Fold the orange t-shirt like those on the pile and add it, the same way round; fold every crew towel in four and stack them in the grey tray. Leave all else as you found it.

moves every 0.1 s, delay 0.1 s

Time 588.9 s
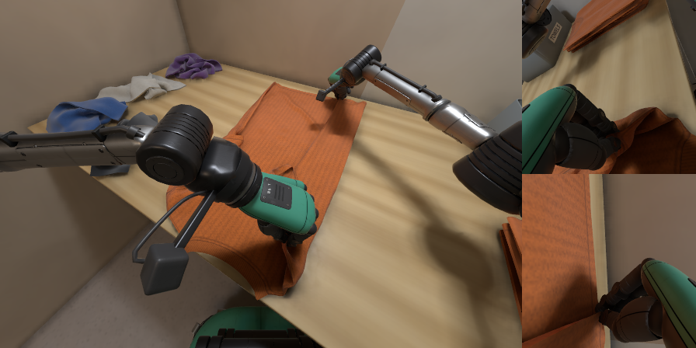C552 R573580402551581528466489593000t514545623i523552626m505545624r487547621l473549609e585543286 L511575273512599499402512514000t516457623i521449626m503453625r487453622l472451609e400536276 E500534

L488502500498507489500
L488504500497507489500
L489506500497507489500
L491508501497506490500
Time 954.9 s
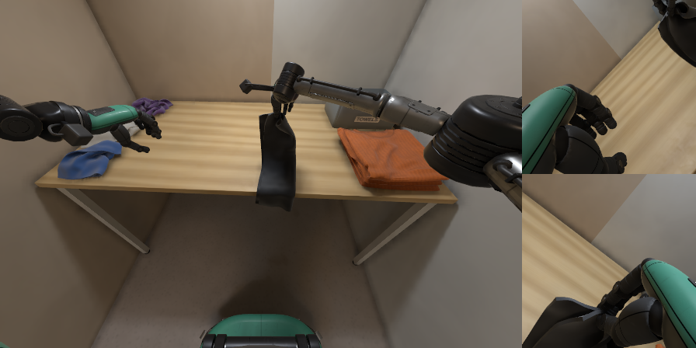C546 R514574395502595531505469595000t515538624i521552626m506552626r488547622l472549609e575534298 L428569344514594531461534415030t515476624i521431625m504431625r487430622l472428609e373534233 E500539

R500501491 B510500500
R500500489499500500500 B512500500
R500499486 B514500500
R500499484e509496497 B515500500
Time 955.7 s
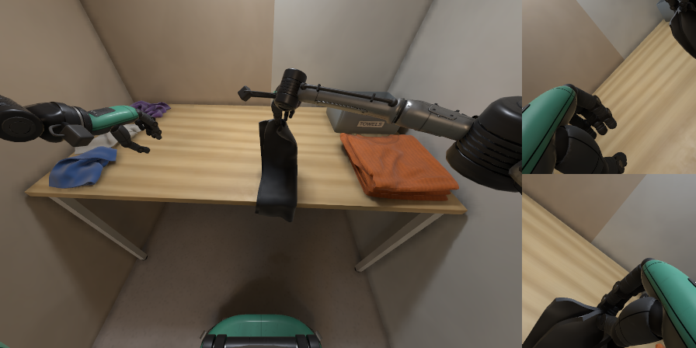C546 R514574384502595531505469595000t515538624i521552626m506552626r488547622l472549609e582534295 L428570344514594531461534415030t515476624i521431625m504431625r487430622l472428609e373534233 E500539

R500499486 B513500500
R500499488 B511500500
R500499491 B509500500
R500500494 B506500500
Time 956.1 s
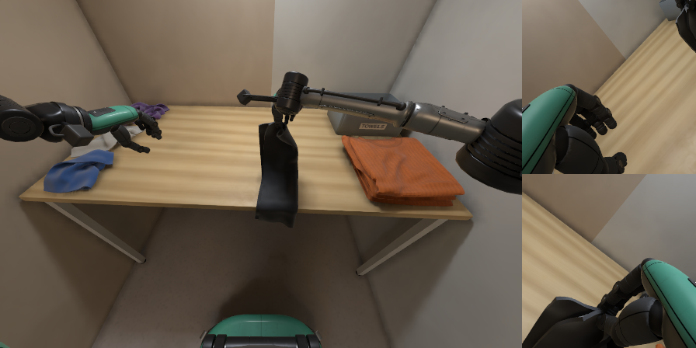C546 R514574379502595531505469595000t515538624i521552626m506552626r488547622l472549609e585534294 L428570344514594531461534415030t515476624i521431625m504431625r487430622l472428609e373534233 E500539

hold
hold
hold
hold
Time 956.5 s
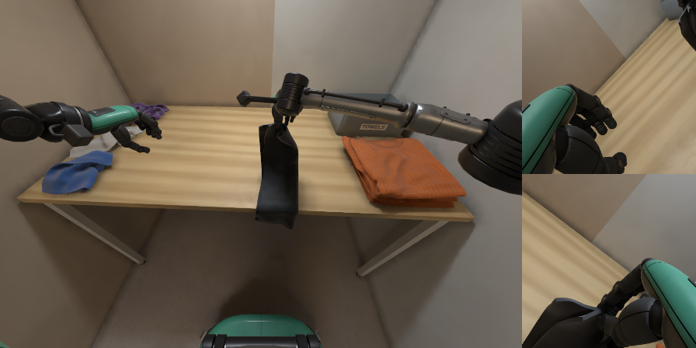C546 R514574378502595531505469595000t515538624i521552626m506552626r488547622l472549609e585534294 L428570344514594531461534415030t515476624i521431625m504431625r487430622l472428609e373534233 E500539

hold
hold
hold
hold
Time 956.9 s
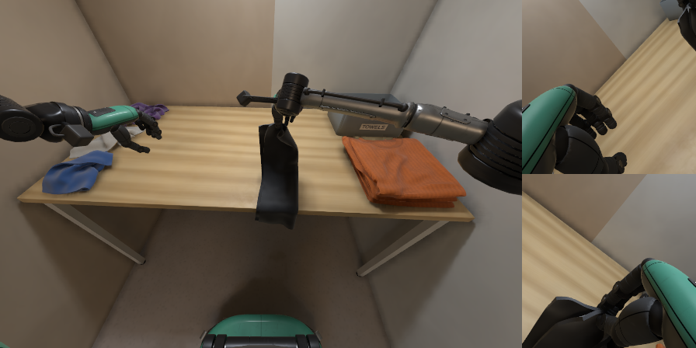C546 R514574378502595531505469595000t515538624i521552626m506552626r488547622l472549609e585534294 L428570344514594531461534415030t515476624i521431625m504431625r487430622l472428609e373534233 E500539

hold
R500498499498500500500
R500496499496500500500
R500493499492500501500
R500491499489500501500
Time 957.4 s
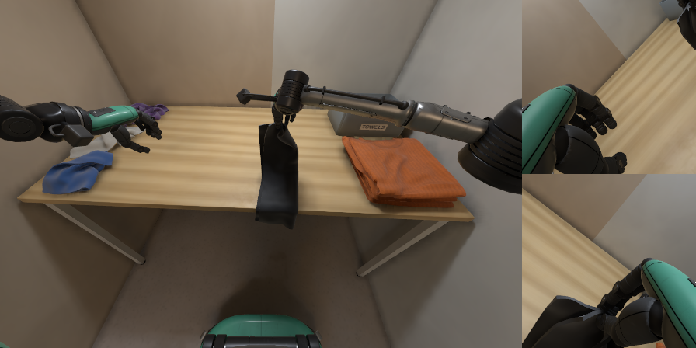C546 R514574378502596528505472596000t515538624i521552626m506552626r488547622l472549609e585533294 L428570344514594531461534415030t515476624i521431625m504431625r487430622l472428609e373534233 E500539

R500489499486500501500
R500487498484500501500
R500487498483500501500
R500488498483500501500
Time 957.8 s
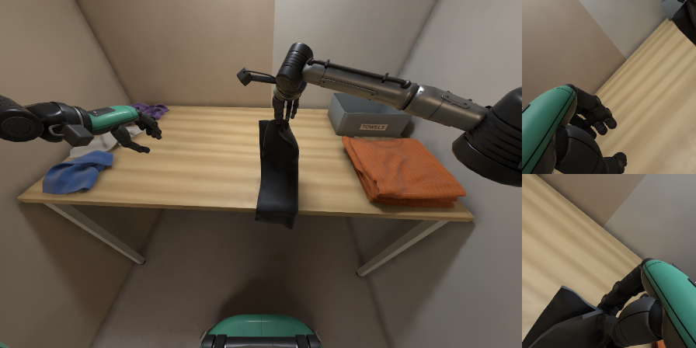C546 R514571377501599513505487599000t515538624i521552626m506552626r488547622l472549609e581530295 L428570344514594531461534415030t515476624i521431625m504431625r487430622l472428609e373534233 E500539

R500489498483500501500
R500490498483500501500
R501490498483500501500
R500491498483500501500
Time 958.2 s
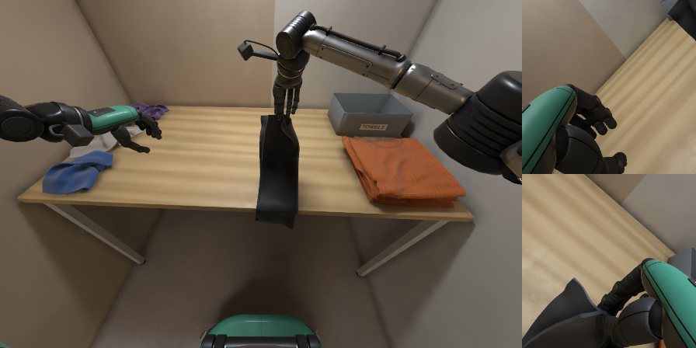C546 R514565375499599486505514599000t515538624i521552626m506552626r488547622l472549609e573527298 L428570344514594531461534415030t515476624i521431625m504431625r487430622l472428609e373534233 E500539

R500492498485500500500
R500493498487500500500
R500495498491500500500
R500497498494500500500
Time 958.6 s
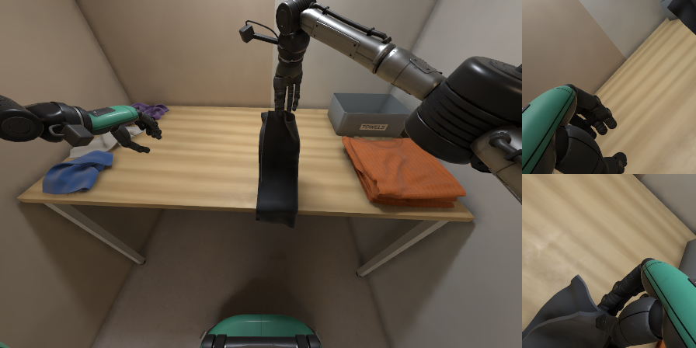C546 R514562374498593464505536593000t515538624i521552626m506552625r488547622l472549609e562525299 L428570344514594531461534415030t515476624i521431625m504431625r487430622l472428609e373534233 E500539

hold
hold
R500500500500500500500
hold
hold
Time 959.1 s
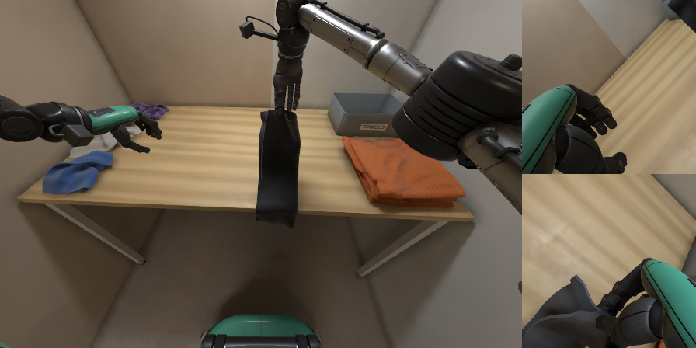C546 R514561373498591459505541591000t515538624i521552626m506552625r488547622l472549609e558524299 L428570344514594531461534415030t515476624i521431625m504431625r487430622l472428609e373534233 E500539

hold
R500499502502500500500
R501499505504500500500
R501500510507500500500
R501501513510500500500
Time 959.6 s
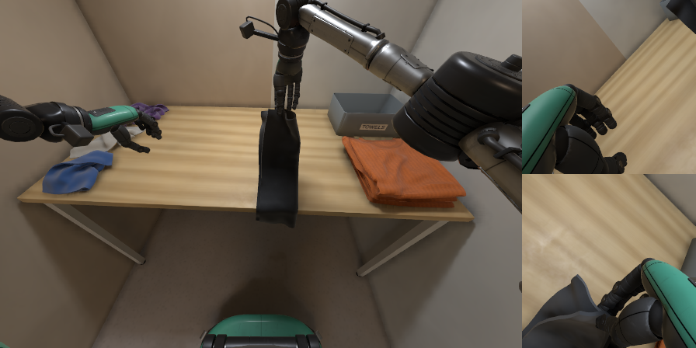C546 R514561375498593463505537593000t515538624i521552626m506552625r488547622l472549609e559524299 L428570344514594531461534415030t515476624i521431625m504431625r487430622l472428609e373534233 E500539

R501501515512500499500e509499500
R501501516512500499500
R501500515512500499500
R501502514511500500500
